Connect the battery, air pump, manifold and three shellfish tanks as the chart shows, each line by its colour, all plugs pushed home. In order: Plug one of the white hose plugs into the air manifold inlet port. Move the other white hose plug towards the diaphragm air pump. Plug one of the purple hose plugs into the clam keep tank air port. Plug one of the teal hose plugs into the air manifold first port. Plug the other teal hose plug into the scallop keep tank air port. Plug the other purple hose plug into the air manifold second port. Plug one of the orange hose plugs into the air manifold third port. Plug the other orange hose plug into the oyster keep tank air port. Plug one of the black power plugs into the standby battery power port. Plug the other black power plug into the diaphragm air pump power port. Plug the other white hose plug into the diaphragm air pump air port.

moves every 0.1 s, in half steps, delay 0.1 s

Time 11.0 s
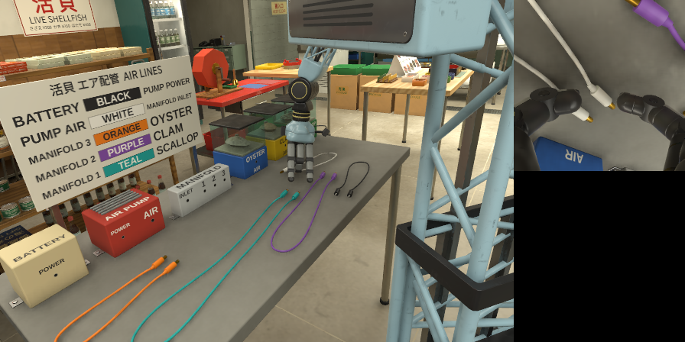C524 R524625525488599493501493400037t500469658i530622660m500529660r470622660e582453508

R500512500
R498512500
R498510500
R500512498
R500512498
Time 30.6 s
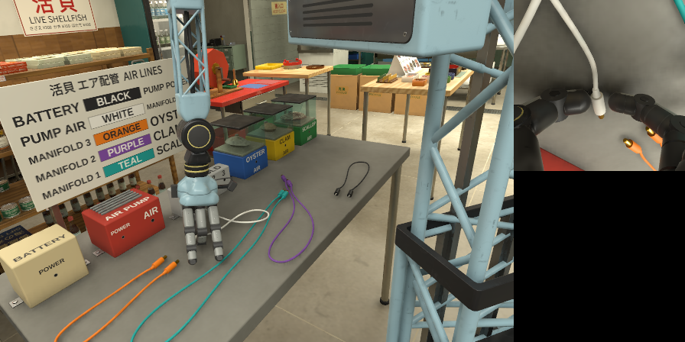C524 R451628434491599486530490405018t500478658i530625657m500520660r470624657e473444453

R522444528500516500500t500499500
R543442551500528500500
R559450572498540500500e553448548
R570460585498548498500e562458559
R574470589500556498500e562468559
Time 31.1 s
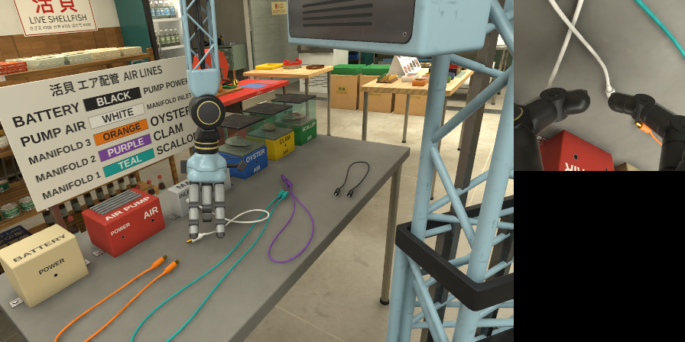C524 R458615444489599488511490401019t500478658i530625657m500520660r470625657e480431458

R572478589500560500500e562476557
R572484589500560500500e562482555
R572488589500560500500e561486550
R570490587500560500500e561490548
R570492585500562500500
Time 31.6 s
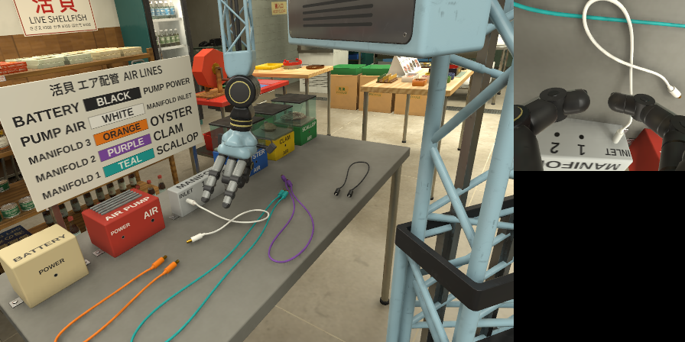C524 R478609468484599496458489410019t500478658i530625657m500520660r470624657e496425473

R570496587500562500500
R572500591500560498500
R574504591500558498500
R574508591500556500500
R572512587500552500500
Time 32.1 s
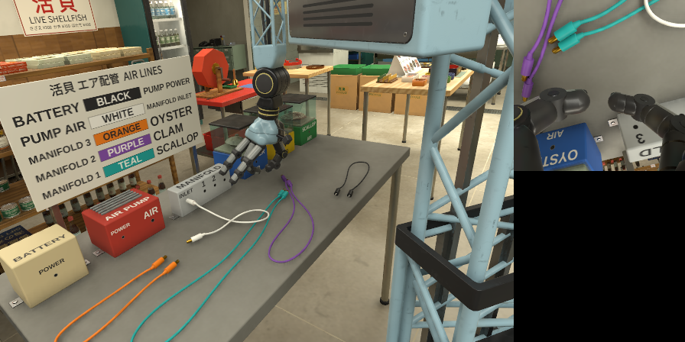C524 R497609492485599505416490447019t500477658i530625657m500520660r470624657e515424485

R566516583500546500500
R552516566500534500500
R537512547502524500500
R520506525502512500500
hold
